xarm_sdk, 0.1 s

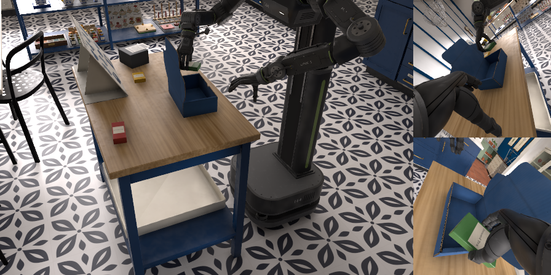R 464 -133 910, 0 -1 -100, 62 79 -1, 50, tips 13 7 104, 18 70 105, 4 70 105, -11 70 102, -23 67 91. L 368 210 917, 15 -18 -97, -56 80 -23, 81, tips 13 10 103, 18 -89 104, 3 -89 105, -11 -90 102, -24 -88 86. Base. Camera 1031 1338 1651, -33 -74 -59, -91 41 0
right.set_servo_cartesian([464.3, -132.6, 909.6, -179.7, 0.3, 141.8])
right.set_gripper_position(527)
right.move_thumb(12.6, 7.4, 104.4)
right.move_index(17.7, 69.8, 105.1)
right.move_middle(3.5, 70.2, 105.3)
right.move_ring(-11.1, 70.2, 101.7)
right.move_little(-22.7, 67.4, 91.4)
left.set_servo_cartesian([368.0, 209.8, 916.8, -166.8, 1.1, -144.5])
left.set_gripper_position(850)
left.move_thumb(13.0, 10.4, 103.2)
left.move_index(17.6, -89.2, 104.2)
left.move_middle(3.1, -89.3, 105.3)
left.move_ring(-10.8, -90.1, 102.5)
left.move_little(-23.8, -87.9, 85.7)
base.move(0.0, 0.0, 0.0)

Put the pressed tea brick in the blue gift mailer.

right.set_servo_cartesian([473.9, -82.0, 908.1, -180.1, -0.1, 153.8])
right.set_gripper_position(368)
right.move_thumb(12.6, 25.0, 102.4)
right.move_index(17.7, 60.3, 104.1)
right.move_middle(3.6, 65.7, 104.3)
right.move_ring(-10.7, 68.0, 102.2)
right.move_little(-23.0, 67.0, 91.5)
left.set_servo_cartesian([367.9, 209.7, 916.9, -166.7, 1.0, -144.5])
left.move_thumb(13.0, 10.2, 103.5)
left.move_index(17.5, -89.4, 104.3)
left.move_middle(3.1, -89.4, 105.3)
left.move_ring(-10.7, -90.1, 102.5)
left.move_little(-23.6, -87.7, 86.1)
base.move(0.0, -0.1, 0.0)
